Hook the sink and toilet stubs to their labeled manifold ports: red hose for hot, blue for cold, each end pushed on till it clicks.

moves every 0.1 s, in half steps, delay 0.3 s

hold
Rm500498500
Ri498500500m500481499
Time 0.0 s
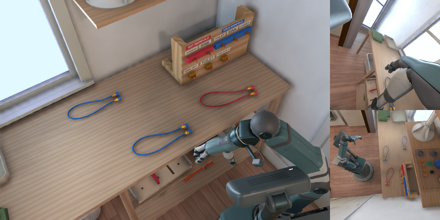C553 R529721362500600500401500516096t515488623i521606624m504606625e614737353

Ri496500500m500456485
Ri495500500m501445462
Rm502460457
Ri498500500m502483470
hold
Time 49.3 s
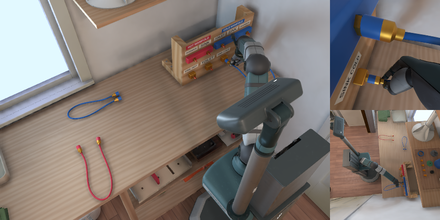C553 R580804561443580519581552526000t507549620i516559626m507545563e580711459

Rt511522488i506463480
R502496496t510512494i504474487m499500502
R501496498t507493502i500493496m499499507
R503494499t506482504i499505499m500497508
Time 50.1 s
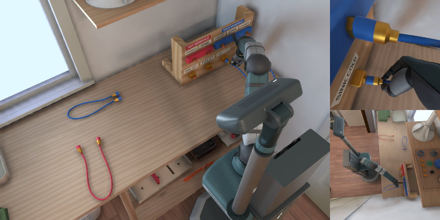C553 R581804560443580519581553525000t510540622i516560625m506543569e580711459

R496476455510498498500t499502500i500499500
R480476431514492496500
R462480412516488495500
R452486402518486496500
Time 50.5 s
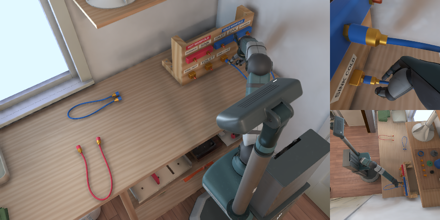C553 R582800556443579522582551527013t516527624i515566625m506543574e580704453

R444490405519484494500
R435494414517478493500
R423494423515472492500
R412496436514468491500
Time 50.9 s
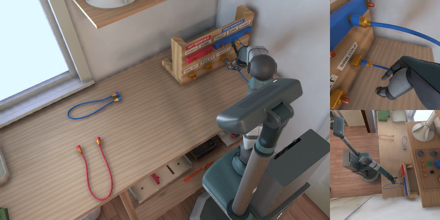C553 R575796540444578527581545539011t515528624i515565625m506544574e577694439

R403496444514464491500
R395498454512460490500
R390496465510456489500
R388496473509456487500
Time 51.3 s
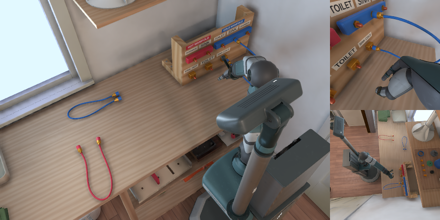C553 R557795522442578525571533562011t515528624i515565625m506544574e572686422

R385498478509456487500
R383498481509456487500
R381498485509456487500
R381498490509456487500
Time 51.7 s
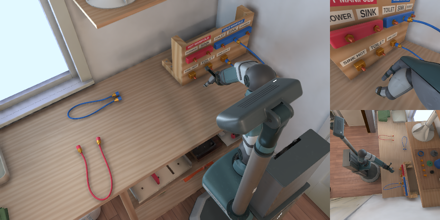C553 R535794514444581513550521584011t515528624i515565625m506544574e567686419

R380498491509456487500
R379498493511458488500
R378498495511458488500
R380498496511460488500
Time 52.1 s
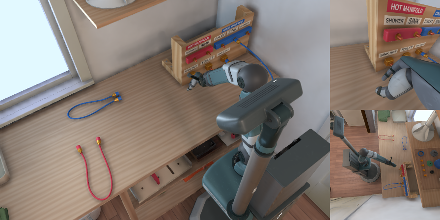C553 R512794511450587502521510597011t515528624i515565625m506544574e561687422

R380498496513462489500
R381500494514464491500
R381502494514464491500
R383502495515466492500
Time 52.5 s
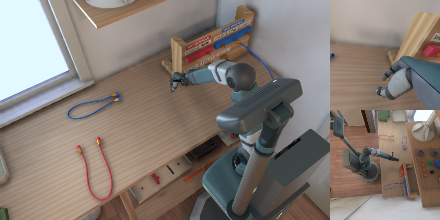C553 R487793509459591495491501600011t515528624i515565625m506544574e551691427

R384502493517466493500
R384504493517468493500
R384506493516470495500
R386506494517472498500
